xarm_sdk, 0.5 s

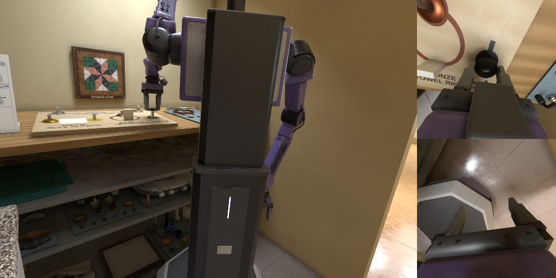R 200 -240 421, 0 0 -100, 0 -100 0, 94. L 375 322 921, 0 1 -100, 57 -82 0, 51. Base. Camera -738 129 1082, 96 -9 -27, -7 -99 7
right.set_servo_cartesian([199.9, -240.1, 421.2, -180.0, 0.0, 0.0])
right.set_gripper_position(850)
left.set_servo_cartesian([374.7, 321.9, 921.2, -179.8, -0.4, 35.1])
left.set_gripper_position(457)
base.move(0.0, 0.0, 0.0)

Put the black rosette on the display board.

right.set_servo_cartesian([199.7, -239.9, 421.3, -180.0, 0.0, 0.0])
left.set_servo_cartesian([375.1, 321.0, 906.9, -180.2, -0.1, 35.1])
left.set_gripper_position(367)
